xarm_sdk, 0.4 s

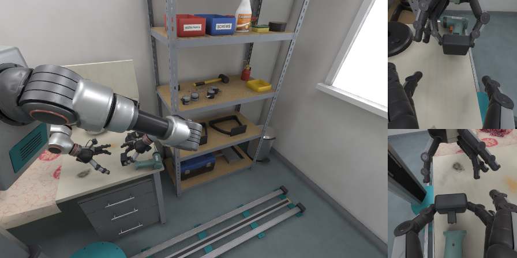R 396 -211 91, -23 75 -62, 96 29 0, 55, tips 0 -39 144, 23 78 145, 0 34 146, -23 78 145. L 370 -119 85, 21 -68 -71, -96 -29 0, 120, tips 0 70 145, 23 -103 129, 0 -68 147, -23 -102 130. Base. Camera -290 -549 798, 80 -2 -60, -1 -100 3
right.set_servo_cartesian([396.2, -211.5, 91.3, 179.9, -51.8, 107.0])
right.set_gripper_position(370)
right.move_thumb(0.0, -39.0, 144.4)
right.move_index(23.0, 78.1, 144.5)
right.move_middle(0.0, 33.5, 146.1)
right.move_ring(-23.0, 78.1, 144.5)
left.set_servo_cartesian([370.0, -119.4, 85.1, -179.9, -45.0, -73.3])
left.set_gripper_position(810)
left.move_thumb(0.0, 69.8, 145.1)
left.move_index(23.0, -102.6, 129.1)
left.move_middle(0.0, -68.0, 146.9)
left.move_ring(-23.0, -101.6, 130.2)
base.move(0.0, 0.0, 0.0)

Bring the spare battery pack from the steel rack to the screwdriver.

right.set_servo_cartesian([396.6, -209.2, 73.3, 180.5, -52.2, 106.1])
right.set_gripper_position(269)
right.move_thumb(0.0, -7.1, 135.4)
right.move_index(23.0, 78.2, 144.5)
right.move_middle(0.0, -13.3, 125.9)
left.set_servo_cartesian([370.1, -119.3, 84.9, -179.8, -44.9, -73.3])
left.set_gripper_position(811)
left.move_thumb(0.0, 70.2, 145.2)
left.move_index(23.0, -102.5, 129.2)
left.move_middle(0.0, -67.9, 147.0)
left.move_ring(-23.0, -102.8, 129.3)
base.move(0.1, -0.2, 0.0)
